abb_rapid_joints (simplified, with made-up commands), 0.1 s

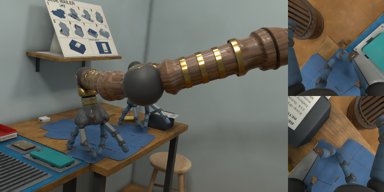R joints 24 65 -79 56 72 -98 -58, 771 -191 835, -28 0 -96, 2 100 0, 11, tips 0 -15 179, 140 0 161, 0 15 179, -141 0 160. L joints 33 66 -87 68 75 -97 -58, 733 234 835, -27 2 -96, 5 100 0, 10, tips 0 15 179, 140 0 161, 0 -15 179, -141 0 160. Torso joints 373. Base. Camera 78 1113 1309, 47 -86 -21, -86 -50 11
T_ROB_R: MoveAbsJ [23.9,65.2,-79.1,55.8,71.6,-98.0,-58.1], v10, fine, tool0;
T_ROB_R: g_MoveTo 10.7;
T_ROB_R: Set_thumb [0.0,-15.2,179.2];
T_ROB_R: Set_index [139.5,0.0,160.8];
T_ROB_R: Set_middle [0.0,15.2,179.3];
T_ROB_R: Set_ring [-141.1,0.0,159.8];
T_ROB_L: MoveAbsJ [33.3,66.1,-86.5,67.7,74.7,-97.4,-58.1], v10, fine, tool0;
T_ROB_L: g_MoveTo 10.3;
T_ROB_L: Set_thumb [0.0,15.1,179.3];
T_ROB_L: Set_index [140.2,0.0,160.6];
T_ROB_L: Set_middle [0.0,-14.8,179.0];
T_ROB_L: Set_ring [-141.0,0.0,160.0];
Set_torso [372.6];
Set_base [0.0,0.0,0.0];

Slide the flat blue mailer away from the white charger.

T_ROB_R: MoveAbsJ [27.4,63.7,-80.2,62.7,71.3,-99.0,-54.1], v300, fine, tool0;
T_ROB_R: g_MoveTo 10.4;
T_ROB_R: Set_thumb [0.0,-15.0,179.1];
T_ROB_R: Set_index [139.9,0.0,160.4];
T_ROB_R: Set_middle [0.0,14.8,179.4];
T_ROB_R: Set_ring [-140.3,0.0,160.5];
T_ROB_L: MoveAbsJ [35.7,65.1,-87.2,71.9,74.1,-98.2,-56.6], v200, fine, tool0;
T_ROB_L: g_MoveTo 9.8;
T_ROB_L: Set_thumb [0.0,14.9,179.2];
T_ROB_L: Set_index [140.3,0.0,160.5];
T_ROB_L: Set_middle [0.0,-14.5,178.8];
T_ROB_L: Set_ring [-140.3,0.0,160.5];
Set_base [-0.1,0.0,0.0];
